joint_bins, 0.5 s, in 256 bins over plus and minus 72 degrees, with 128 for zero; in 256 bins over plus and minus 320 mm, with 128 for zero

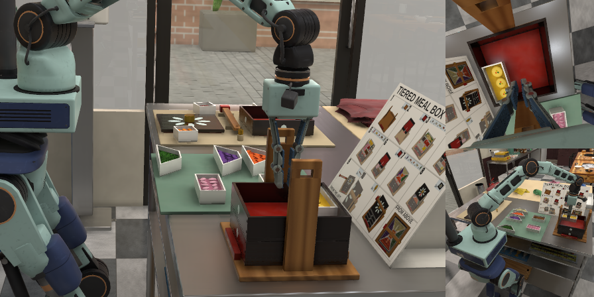R joints 34 54 -16 62 14 64 -140, 511 -425 139, 1 0 -100, -100 -1 -1, 11. Torso joints 378. Base. Camera 201 -1730 578, 14 95 -28, 99 -13 5

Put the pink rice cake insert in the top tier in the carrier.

118 98 125 184 126 103 126 20 128 128 128 128
